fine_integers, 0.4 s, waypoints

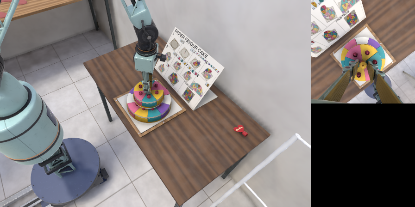R 629 -189 166, 0 0 -100, -73 -68 0, 37. Base. Camera 265 -797 971, 33 49 -80, 83 -56 0
62893,-18854,16646,-28775,12563,-27,3673,0,0,0

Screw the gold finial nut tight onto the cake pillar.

62893,-18854,16646,-31289,2480,-16,3678,-18,-2,0
